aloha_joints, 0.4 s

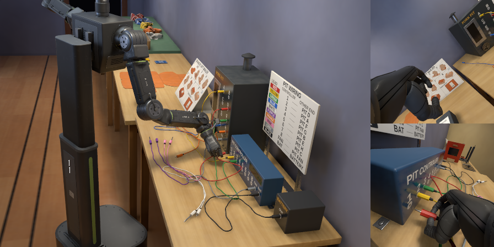R joints -5 22 5 77 -24 -71 135, 373 -519 35, 41 -24 -88, -52 -86 -1, 2, tips 14 28 90, 15 47 92, 6 38 53, -9 36 47, -19 35 43. L joints 25 106 -54 135 21 -6 63, 401 299 353, 29 -17 -94, -82 47 -34, 13, tips 14 -22 90, 14 -58 92, 5 -37 62, -8 -34 55, -18 -33 50. Torso joints 932. Base. Camera -965 -1621 994, 64 65 -42, 73 -68 5
[0.429, 1.858, -0.935, 2.357, 0.370, -0.113, 1.101, 0.16, 0.014, -0.022, 0.090, 0.014, -0.058, 0.092, 0.005, -0.037, 0.062, -0.008, -0.034, 0.055, -0.018, -0.033, 0.050, -0.091, 0.387, 0.094, 1.341, -0.413, -1.239, 2.362, 0.02, 0.014, 0.028, 0.090, 0.015, 0.047, 0.092, 0.006, 0.038, 0.053, -0.009, 0.036, 0.047, -0.019, 0.035, 0.043, 0.932, 0.000, 0.000, 0.000]

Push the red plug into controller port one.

[0.430, 1.858, -0.935, 2.357, 0.370, -0.113, 1.101, 0.17, 0.014, -0.021, 0.090, 0.014, -0.058, 0.092, 0.005, -0.036, 0.062, -0.008, -0.034, 0.055, -0.018, -0.033, 0.050, -0.027, 0.405, 0.179, 1.301, -0.192, -1.281, 2.221, 0.00, 0.017, 0.044, 0.081, 0.019, 0.031, 0.081, 0.006, 0.037, 0.053, -0.009, 0.036, 0.047, -0.018, 0.035, 0.042, 0.932, 0.000, 0.000, 0.000]
